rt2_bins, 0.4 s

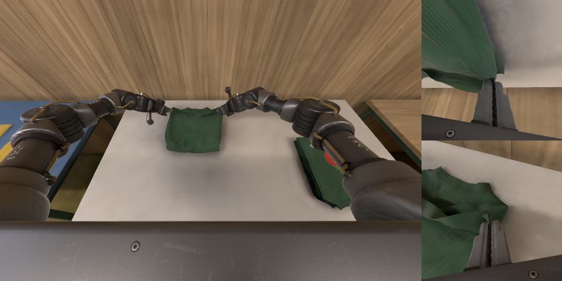R 753 -52 71, 54 42 -73, 60 -80 -1, 3. L 752 242 72, 55 -41 -72, 60 80 0, 2. Base. Head 0 55. Camera 122 0 659, 57 0 -82, 0 -100 0

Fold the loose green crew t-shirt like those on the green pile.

0 141 131 112 124 134 84 243 142 125 113 132 134 170 255 128 128 128 128 128
